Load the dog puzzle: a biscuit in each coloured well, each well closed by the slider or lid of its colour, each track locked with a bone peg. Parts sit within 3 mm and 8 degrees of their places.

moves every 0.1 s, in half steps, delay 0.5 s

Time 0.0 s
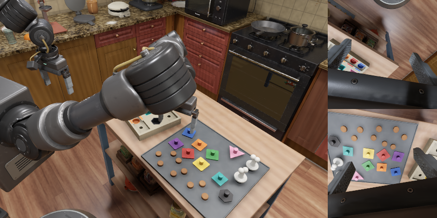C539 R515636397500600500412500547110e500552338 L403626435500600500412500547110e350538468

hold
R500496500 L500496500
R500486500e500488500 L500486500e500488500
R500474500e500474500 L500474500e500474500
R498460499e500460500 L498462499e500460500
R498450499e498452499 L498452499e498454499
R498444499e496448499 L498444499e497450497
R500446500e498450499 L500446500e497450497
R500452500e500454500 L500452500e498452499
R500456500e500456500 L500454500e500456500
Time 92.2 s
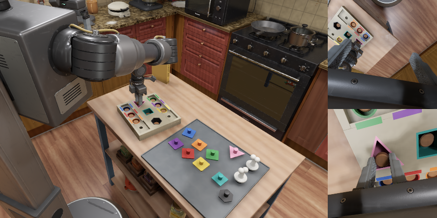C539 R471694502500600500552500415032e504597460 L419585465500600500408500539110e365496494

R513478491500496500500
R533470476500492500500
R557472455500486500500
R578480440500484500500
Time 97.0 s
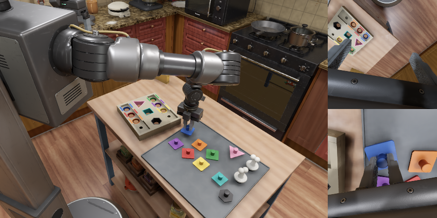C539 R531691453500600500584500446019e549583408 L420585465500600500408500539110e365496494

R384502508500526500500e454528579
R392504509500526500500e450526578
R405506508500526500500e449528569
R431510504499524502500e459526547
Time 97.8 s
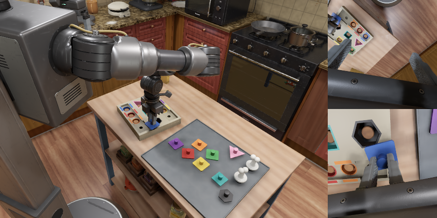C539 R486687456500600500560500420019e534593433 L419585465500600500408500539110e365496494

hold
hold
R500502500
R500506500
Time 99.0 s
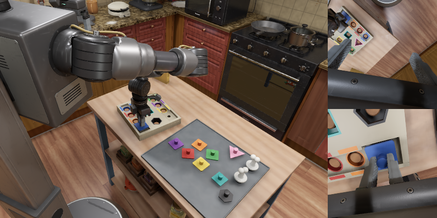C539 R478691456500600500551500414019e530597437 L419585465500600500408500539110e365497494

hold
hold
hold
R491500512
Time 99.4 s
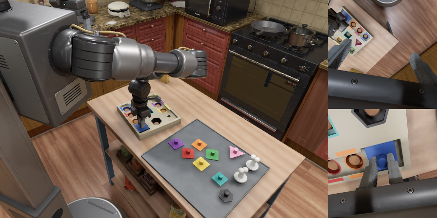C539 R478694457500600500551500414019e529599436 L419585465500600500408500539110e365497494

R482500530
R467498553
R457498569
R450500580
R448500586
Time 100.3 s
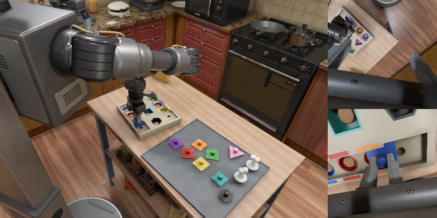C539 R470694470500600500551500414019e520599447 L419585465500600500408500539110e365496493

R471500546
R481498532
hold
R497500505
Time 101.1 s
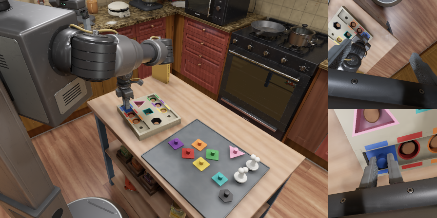C539 R455694493500600500551500414019e499598462 L419585465500600500408500539110e365496494

hold
R501500498500500500500
hold
hold
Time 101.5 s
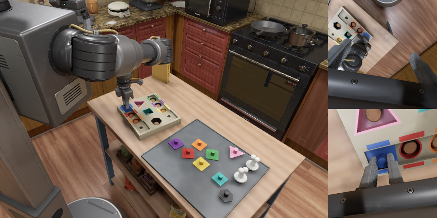C539 R455694493500600500551500414019e499598462 L419585465500600500408500539110e365496494

R500498500
R500486500
R502466499
R519458484500502500500
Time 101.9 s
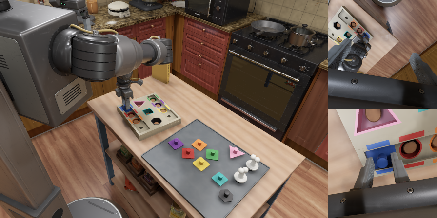C539 R455694493500600500551500414032e499598461 L419585465500600500408500539110e365496494

R544466458500508500500e557462480
R570482432500512500500e581466461
R584490417500512500500
R589498414500512500500
R589500416498512499500
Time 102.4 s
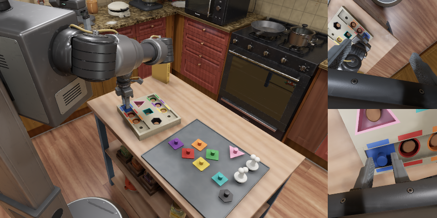C539 R455690493500600500551500414032e502595461 L419585465500600500408500539110e365496494

R587502415498514499500
R587500415500514500500
R587500415500512500500e576484402
R587500415500512500500e566486398
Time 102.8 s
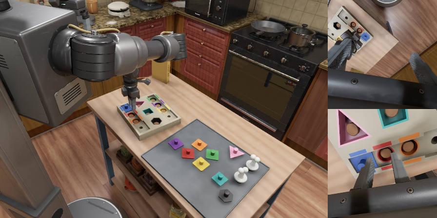C539 R469686480500600501544501410032e519590451 L419585465500600500408500539110e365497494

R588500418500512500500e561490388
R587500415498514499500
R586500417498514499500
R587500415500512500500
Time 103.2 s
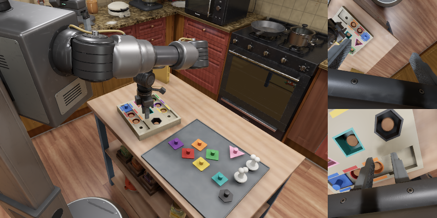C539 R487686463500600501536501407032e536589433 L419585465500600500408500539110e365496494

R589500416500512500500
R589498416500512500500
R583500421500514500500
R575502427500514500500
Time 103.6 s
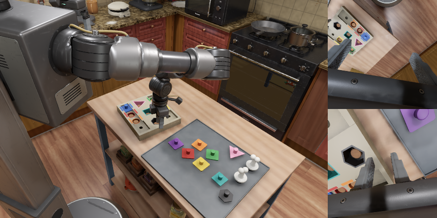C539 R505686447500600500527500404032e547587410 L420585465500600500408500539110e365496494

R556510445500512500500
R533520467500510500500
R514522485
R505514497500504500500
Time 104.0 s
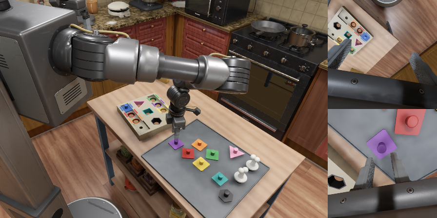C539 R523686430500600500519500402032e553582386 L419585465500600500408500539110e365496494

hold
hold
hold
R500518500
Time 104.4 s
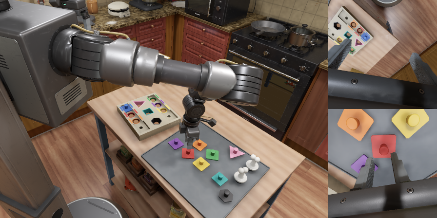C539 R533689420500600500511500401032e553580377 L419585465500600500408500539110e365496494

R500538500
R498544499e498518522
R498534501
R500518500
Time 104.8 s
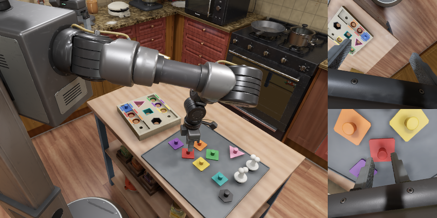C539 R533690420500600500510500401032e553581377 L419585465500600500408500539110e365496494

hold
hold
hold
hold
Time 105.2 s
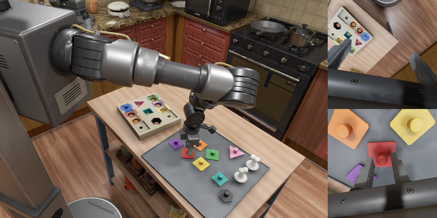C539 R533697420500600500510500401032e552584380 L420585465500600500408500539110e365497494

R499500502500500500468
hold
hold
hold
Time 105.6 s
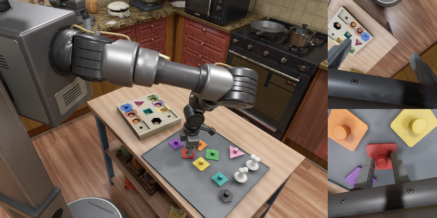C539 R533698420500600500510500401032e552584380 L419585465500600500408500539110e365497494

hold
hold
R498482501
R490462508500496500500
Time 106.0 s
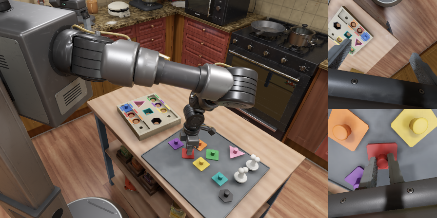C539 R533698420500600500510500401019e552584381 L419585465500600500408500539110e365497494

R469446523500488500500
R445446537500478500500
R423460550498474499500
R411478561498472499500
R406492566500472500500
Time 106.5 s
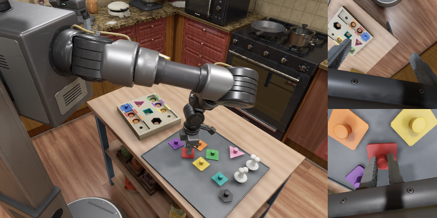C539 R532695421500600500511500401019e552583380 L420585465500600500408500539110e365497494

R406498564500472500500e476524614
R404500564500474500500e468522620
R407500562500474500500
R404500564500472500500
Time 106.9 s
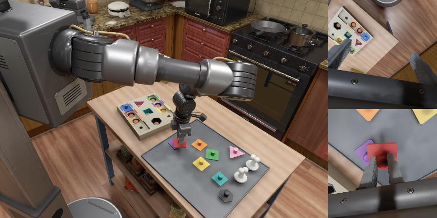C539 R519687430500600500527500404019e552583391 L419585465500600500408500539110e365497493

R406500564500472500500
R416504558500472500500
R429506549500474500500
R450510534500478500500
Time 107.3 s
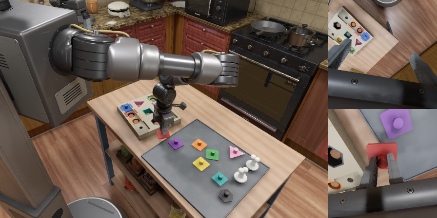C539 R500687442500600500545500410019e546588414 L419585465500600500408500539110e365496494

R468512520500482500500
R485510509e487502517
R493504502501496502500
hold
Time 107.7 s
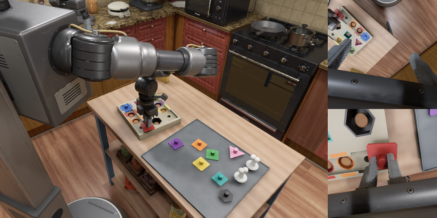C539 R483687454500600500561500421019e534593433 L419585466500600500408500539110e365496494

R500500500500500500500
hold
hold
R500500500
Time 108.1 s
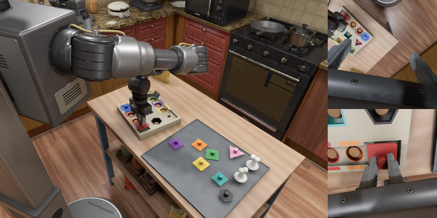C539 R478689457500600500567500426019e530594438 L419585465500600500408500539110e365496494

R500506500
R500510500
R500512500
R500512500
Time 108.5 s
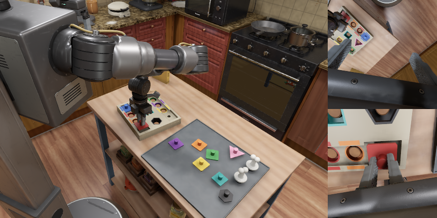C539 R478689457500600500567500426019e530594438 L419585465500600500408500539110e365496494

R500512500
R500512500
R500510500
R500508500
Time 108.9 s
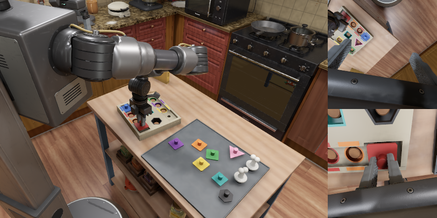C539 R478691457500600500567500426019e530595438 L419585465500600500408500539110e365496494

hold
hold
hold
R491500510
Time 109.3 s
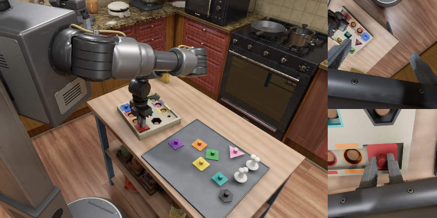C539 R478693457500600500567500426019e529597437 L419585465500600500408500539110e365496494

R483500524
R471500546
R463498563
R456498571
R454498573
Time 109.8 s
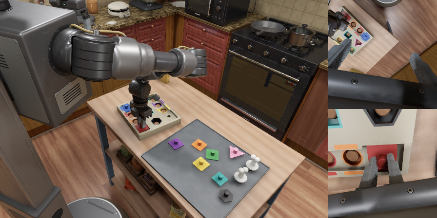C539 R478694457500600500567500426019e529597438 L419585465500600500408500539110e365496494

R457500567
R465500555
R477498541
R485498527
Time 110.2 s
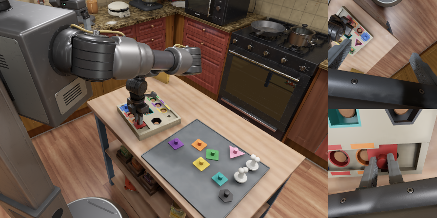C539 R472694466500600500567500426019e521598446 L419585465500600500408500539110e365496494

R492500514
hold
hold
hold
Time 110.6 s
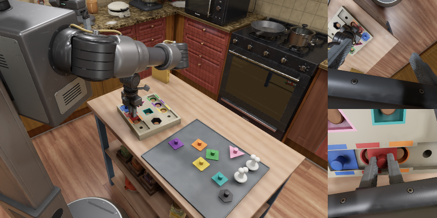C539 R464694479500600500567500426019e512598454 L419585465500600500408500539110e365496494

R501500498500500500513
hold
hold
hold
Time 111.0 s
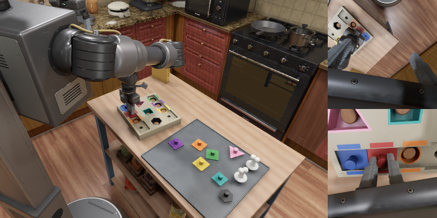C539 R463694481500600500567500426019e510598455 L419585465500600500408500539110e365496494

R500498500
R500496500
R500486500
R500470500
R517462490
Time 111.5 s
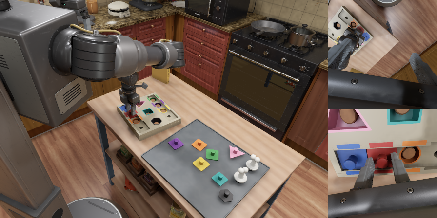C539 R463694481500600500567500426032e510598455 L419585465500600500408500539110e365496494

R546466473e547466477
R574478455
R591488446
R596496443
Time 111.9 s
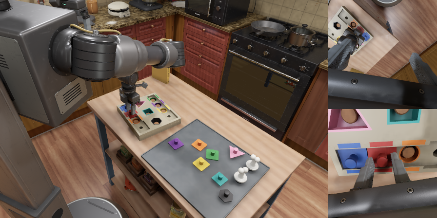C539 R463691481500600500567500426032e511596455 L419585465500600500408500539110e365496494

R598500441
R596502443
R596500443
R596500443
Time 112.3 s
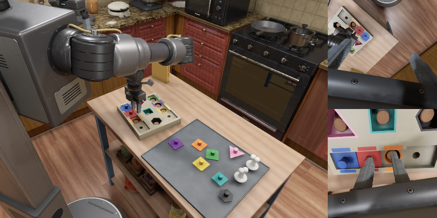C539 R475686474500600500567500426032e523591447 L419585465500600500408500539110e365496494

R598500443
R598500443e544476410
R596500443e538474413
R596500443
